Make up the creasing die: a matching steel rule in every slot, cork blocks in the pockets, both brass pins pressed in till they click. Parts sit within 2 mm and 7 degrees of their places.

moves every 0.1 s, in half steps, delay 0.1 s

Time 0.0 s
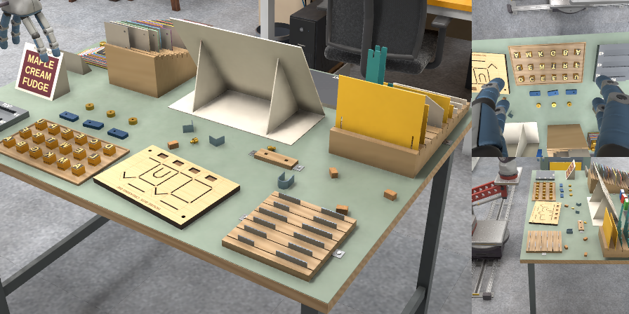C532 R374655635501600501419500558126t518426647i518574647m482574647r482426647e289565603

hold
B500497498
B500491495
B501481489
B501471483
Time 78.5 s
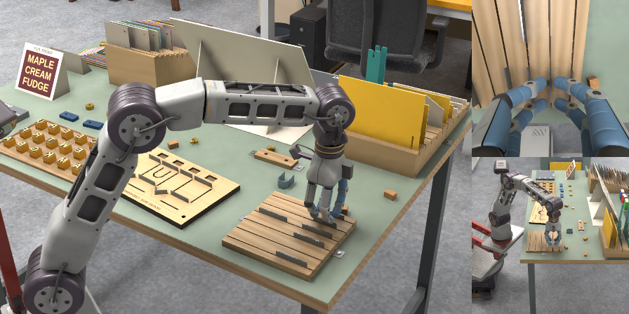C532 R545717545500600500556500583009t518488646i518512646m482513647r482487646e452650531

R499518502
R500516500
R501512498t500501500i500499500m500498500r500501500
Rt500504500i500495500m500495500r500504500
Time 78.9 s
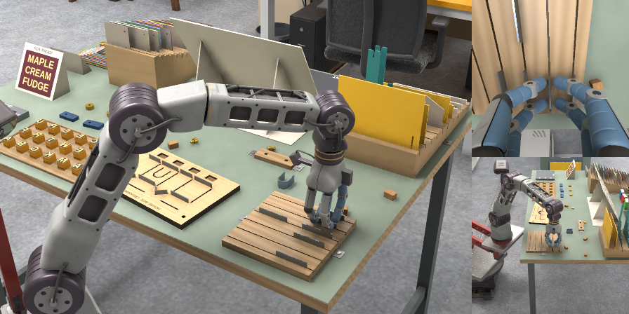C532 R545721545500600500556500583009t518488646i518512646m482513647r482487646e452650531

Rm500495500
Rt500504500i500495500m500494499r500505500
Rt500504500i500495500m500494499r500505500
Rt500504500r500505500
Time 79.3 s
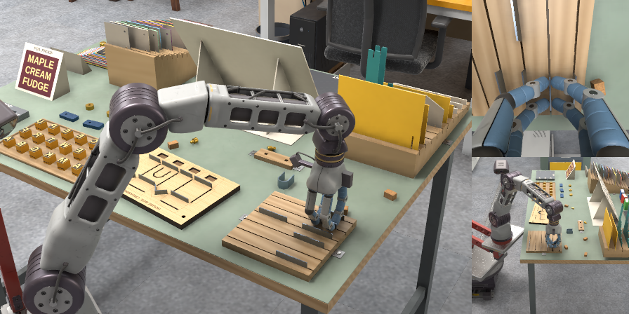C532 R545722545500600500556500583001t518491646i518508647m482509647r482491646e452651531

Rt500501499i500496498r500503498
Rt500504498i500492496m500492496r500508496
Rt500508496i500487493m500487493r500512493
Rt500509496
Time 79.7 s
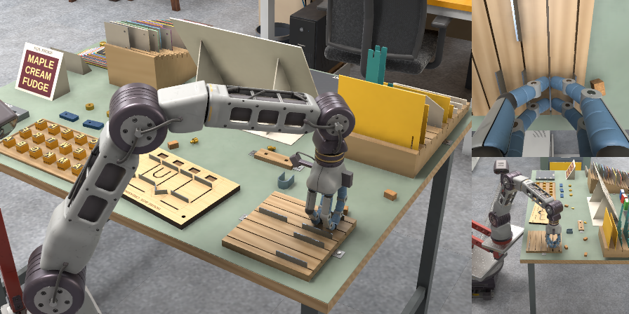C532 R545722545500600500556500583000t518492646i518507647m482507647r482492647e452651531

R500498500r500512494
R500490500
R500480500
R500472500
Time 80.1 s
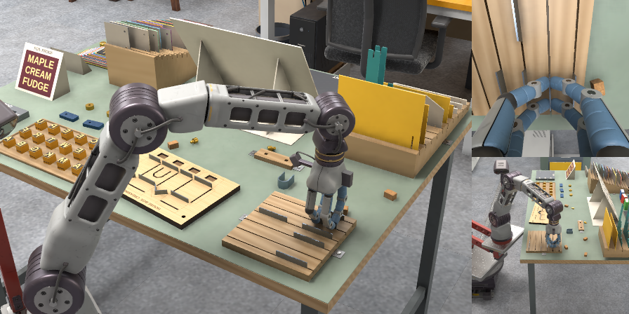C532 R545721545499600500556500583000t518493646i518506646m482506646r482493646e452651531

R500468500
R500478500
hold
hold
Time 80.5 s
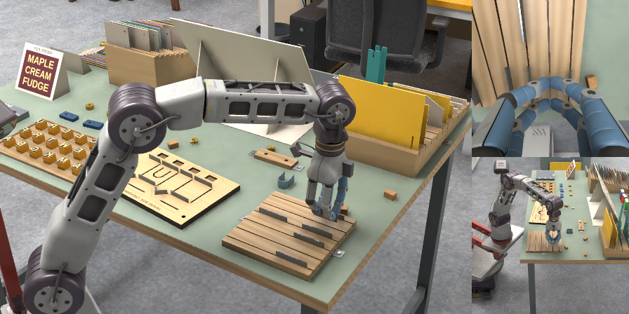C532 R545715545500600500556500583000t518493646i518506646m482506646r482493646e452650531

R484494505
R462488511501502498500
R428488520
R399496527500504500500
